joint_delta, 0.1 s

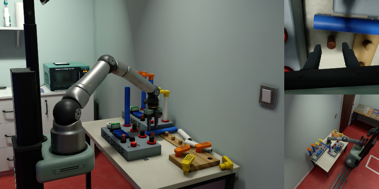R joints -43 59 -32 76 34 55 86, 614 263 75, 1 0 -100, 99 15 1, 42. Torso joints 517. Base. Camera -239 -1198 662, 46 86 -22, 88 -47 2

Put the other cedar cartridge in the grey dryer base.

R512525514504510470488500 B500500500
